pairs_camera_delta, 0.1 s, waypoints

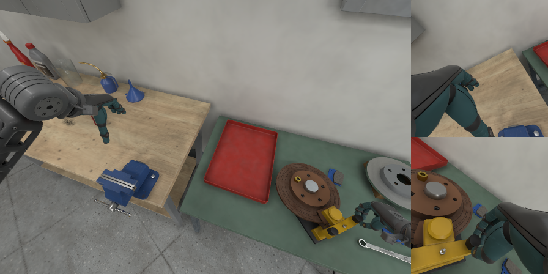R 559 293 597, 0 60 80, 33 -75 57, 14, tips 15 32 124, 24 65 125, 6 56 124, -10 41 60. L -280 -39 512, 0 61 79, -7 79 -61, 96, tips 15 12 123, 21 -106 124, 4 -106 125, -13 -107 122. Base. Camera 780, 0 -61 -79

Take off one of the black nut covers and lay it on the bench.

R: position x=+0 y=-6 z=-7 grip=-14 thumb thumb_x=+2 thumb_y=+9 thumb_z=-2 index index_x=-2 index_y=-9 index_z=-2 middle middle_x=+0 middle_y=-2 middle_z=-1 ring ring_x=+0 ring_y=+1 ring_z=-4 | base forward=+0 left=+1 turn_left=+0.0
